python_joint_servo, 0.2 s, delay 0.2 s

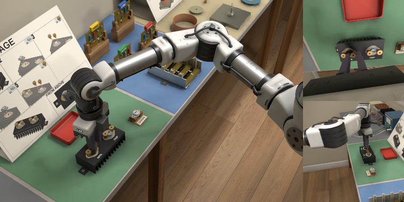R joints 14 97 -92 91 -83 88 -121, 708 294 72, 0 0 -100, 32 -95 0, 20. Torso joints 602. Base. Camera 78 721 984, 49 -51 -71, -72 -70 1
arm.servo_j([0.239, 1.696, -1.604, 1.594, -1.448, 1.534, -2.117])
arm.gripper.move(0.020)
torso.move(0.602)
base.move(0.000, 0.000, 0.000)

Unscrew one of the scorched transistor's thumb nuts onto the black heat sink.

arm.servo_j([0.236, 1.730, -1.638, 1.593, -1.414, 1.502, -1.203])
arm.gripper.move(0.019)
